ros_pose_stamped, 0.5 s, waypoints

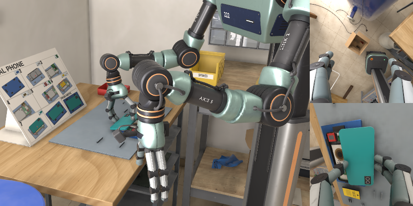R 427 -294 40, -20 17 -96, 74 -62 -26, 61, tips 0 -40 145, 12 38 147, -12 39 147. L 526 329 176, 0 0 -100, 0 -100 0, 126, tips 0 75 145, 12 -74 147, -12 -74 147. Base. Camera 748 968 629, -31 -87 -37, -94 33 3
right_pose: {position: {x: 0.4269, y: -0.2940, z: 0.0405}, orientation: {x: -0.899, y: -0.418, z: 0.058, w: 0.121}}
right_gripper: {position: 0.0612}
right_thumb: {thumb_x: 0.0000, thumb_y: -0.0398, thumb_z: 0.1455}
right_index: {index_x: 0.0115, index_y: 0.0384, index_z: 0.1468}
right_middle: {middle_x: -0.0115, middle_y: 0.0385, middle_z: 0.1466}
left_pose: {position: {x: 0.5263, y: 0.3293, z: 0.1765}, orientation: {x: 1.000, y: 0.000, z: -0.001, w: 0.000}}
left_gripper: {position: 0.1261}
left_thumb: {thumb_x: 0.0000, thumb_y: 0.0752, thumb_z: 0.1454}
left_index: {index_x: 0.0115, index_y: -0.0741, index_z: 0.1465}
left_middle: {middle_x: -0.0115, middle_y: -0.0741, middle_z: 0.1465}
base: {forward: 0.0000, left: 0.0000, turn_left: 0.000}

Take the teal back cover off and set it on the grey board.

right_pose: {position: {x: 0.4272, y: -0.2942, z: 0.0404}, orientation: {x: -0.897, y: -0.422, z: 0.054, w: 0.118}}
right_gripper: {position: 0.0429}
right_thumb: {thumb_x: 0.0000, thumb_y: -0.0301, thumb_z: 0.1455}
right_index: {index_x: 0.0115, index_y: 0.0290, index_z: 0.1469}
right_middle: {middle_x: -0.0115, middle_y: 0.0292, middle_z: 0.1467}
left_pose: {position: {x: 0.5265, y: 0.3300, z: 0.1761}, orientation: {x: 1.000, y: 0.000, z: -0.001, w: 0.000}}
base: {forward: 0.0004, left: 0.0000, turn_left: 0.001}
